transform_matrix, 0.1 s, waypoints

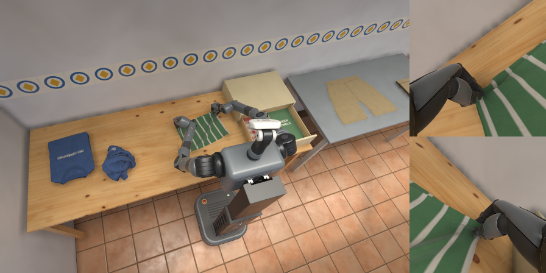R 710 -77 836, 6 2 -100, 97 24 6, 0, tips 16 41 125, 24 55 126, 6 56 127, -13 48 121. L 641 223 837, -7 -2 -100, -97 -22 8, 0, tips 13 -44 122, 23 -46 123, 6 -53 126, -13 -48 121. Base. Camera -298 420 2379, 45 -20 -87, -28 -96 8
right matrix: -0.238 0.970 0.058 0.710 0.971 0.237 0.023 -0.077 0.009 0.062 -0.998 0.836; gripper: 0.000; thumb: 0.016 0.041 0.125; index: 0.024 0.055 0.126; middle: 0.006 0.056 0.127; ring: -0.013 0.048 0.121
left matrix: 0.224 -0.972 -0.074 0.641 -0.975 -0.224 -0.020 0.223 0.003 0.076 -0.997 0.837; gripper: 0.000; thumb: 0.013 -0.044 0.122; index: 0.023 -0.046 0.123; middle: 0.006 -0.053 0.126; ring: -0.013 -0.048 0.121
base: 0.000 0.000 0.000

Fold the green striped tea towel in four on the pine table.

right matrix: -0.238 0.970 0.048 0.710 0.971 0.237 0.026 -0.077 0.014 0.053 -0.998 0.837; gripper: 0.027; thumb: 0.017 0.022 0.123; index: 0.025 0.070 0.125; middle: 0.006 0.070 0.124; ring: -0.015 0.067 0.121
left matrix: 0.224 -0.972 -0.074 0.640 -0.975 -0.224 -0.019 0.223 0.002 0.076 -0.997 0.837; gripper: 0.026; thumb: 0.016 -0.022 0.124; index: 0.026 -0.068 0.125; middle: 0.006 -0.069 0.125; ring: -0.015 -0.069 0.122
